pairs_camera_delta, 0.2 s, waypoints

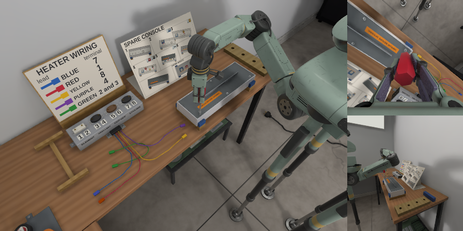R 107 -82 980, 7 58 81, -21 80 -56, 28. Base. Camera 960, -2 -59 -81

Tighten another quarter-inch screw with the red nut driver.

position x=+1 y=-2 z=+2 rotation rx=+0.9 ry=+12.2 rz=+16.5 grip=-28
